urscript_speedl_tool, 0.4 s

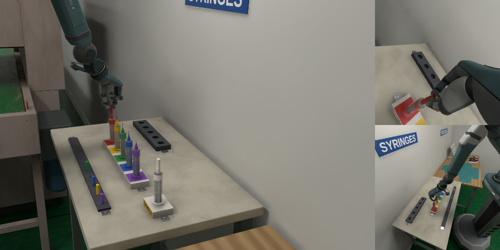R -266 431 1356, -2 100 0, 70 2 72, 1, tips 15 34 124, 16 56 126, 6 44 70. Base. Camera 597, 1 34 94, 100 -3 0

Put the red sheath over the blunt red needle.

speedl(in_tool([0.000, 0.001, 0.022, 0.00, 0.00, 0.00]), a=5)
rq_move(254)
set_thumb([0.000, 0.000, 0.000])
set_index([0.000, 0.000, 0.000])
set_middle([0.000, 0.000, 0.000])
set_base([0.000, 0.000, 0.000])
